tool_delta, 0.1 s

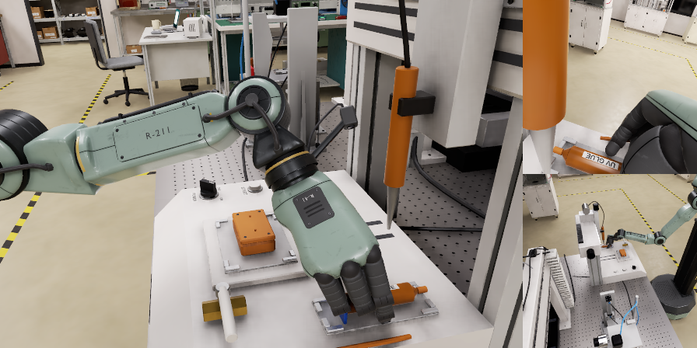R 122 349 389, 39 92 7, 17 0 -98, 20, tips 19 29 148, 20 84 150, 8 52 88, -13 48 79. Camera 472, -1 43 90, 100 3 0

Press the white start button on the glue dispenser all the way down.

R500500498500500500503t500497500i499503500m500499501r500500500
